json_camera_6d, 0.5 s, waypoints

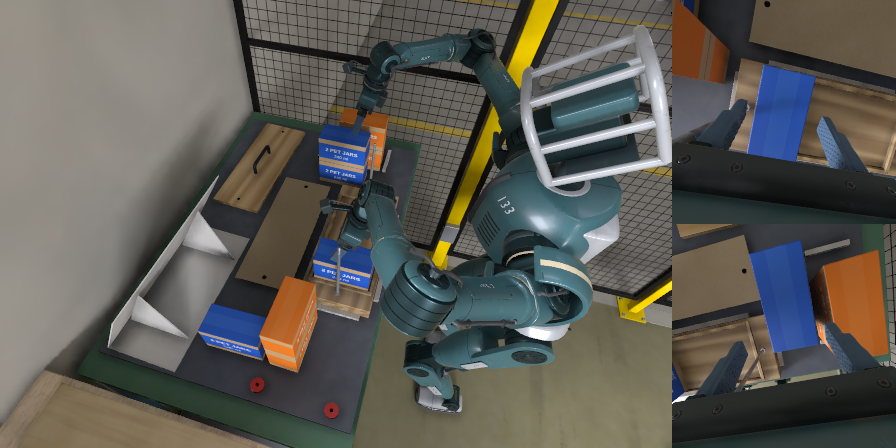R 70 -306 1132, -26 53 81, 28 -76 59, 90. L 11 46 957, -35 49 80, 28 -76 59, 82. Base. Camera 985, 1 -61 -79
{"right": {"position": [0.070, -0.306, 1.132], "rotation": [-0.925, -0.376, -0.046, 0.279, -0.759, 0.588], "gripper": 0.090}, "left": {"position": [0.011, 0.046, 0.957], "rotation": [-0.894, -0.430, -0.123, 0.283, -0.758, 0.587], "gripper": 0.082}, "base": [0.000, 0.000, 0.000]}

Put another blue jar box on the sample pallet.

{"right": {"position": [0.066, -0.279, 1.185], "rotation": [-0.893, -0.433, -0.118, 0.289, -0.756, 0.587], "gripper": 0.090}, "left": {"position": [0.011, 0.046, 0.957], "rotation": [-0.895, -0.429, -0.123, 0.283, -0.758, 0.587], "gripper": 0.082}, "base": [0.000, 0.000, 0.000]}
